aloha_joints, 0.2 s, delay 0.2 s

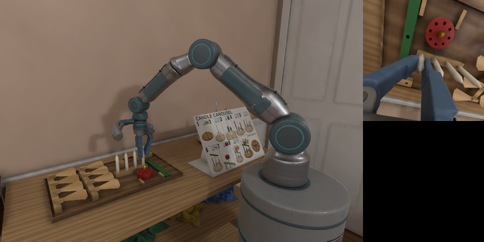R joints -35 44 86 0 50 29, 546 358 86, 0 0 -100, -10 99 0, 12. Torso joints 154. Base. Camera -388 686 507, 83 -49 -25, -51 -86 0
[-0.606, 0.762, 1.501, 0.002, 0.868, 0.500, 0.14, 0.154, 0.000, 0.000, 0.000]

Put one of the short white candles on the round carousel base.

[-0.594, 0.677, 1.483, 0.002, 0.971, 0.484, 0.00, 0.154, 0.000, 0.000, 0.000]
